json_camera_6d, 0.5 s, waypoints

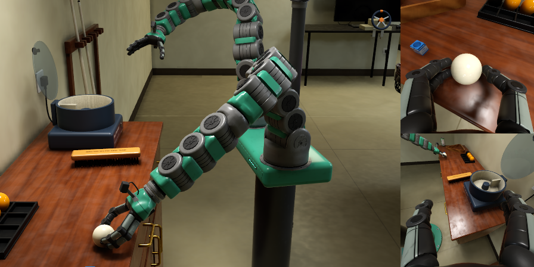R -232 -341 2058, -30 70 -65, -95 -21 22, 126, tips 0 -75 146, 12 74 147, -12 74 147. L -241 256 1225, -76 65 -10, -39 -32 86, 54, tips 0 36 145, 12 -36 146, -12 -36 146. Camera 693, 0 -94 -34
{"right": {"position": [-0.232, -0.341, 2.058], "rotation": [-0.016, -0.688, -0.726, -0.954, -0.207, 0.217], "gripper": 0.126, "thumb": [0.000, -0.075, 0.146], "index": [0.012, 0.074, 0.147], "middle": [-0.012, 0.074, 0.147]}, "left": {"position": [-0.241, 0.256, 1.225], "rotation": [-0.525, -0.693, -0.494, -0.391, -0.319, 0.864], "gripper": 0.054, "thumb": [0.000, 0.036, 0.145], "index": [0.012, -0.036, 0.146], "middle": [-0.012, -0.036, 0.146]}}

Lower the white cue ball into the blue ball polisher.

{"right": {"position": [-0.232, -0.341, 2.058], "rotation": [-0.016, -0.688, -0.726, -0.954, -0.207, 0.217], "gripper": 0.126, "thumb": [0.000, -0.075, 0.146], "index": [0.012, 0.074, 0.147], "middle": [-0.012, 0.074, 0.147]}, "left": {"position": [-0.241, 0.256, 1.226], "rotation": [-0.525, -0.693, -0.493, -0.391, -0.319, 0.864], "gripper": 0.036, "thumb": [0.000, 0.022, 0.142], "index": [0.012, -0.026, 0.145], "middle": [-0.012, -0.026, 0.145]}}
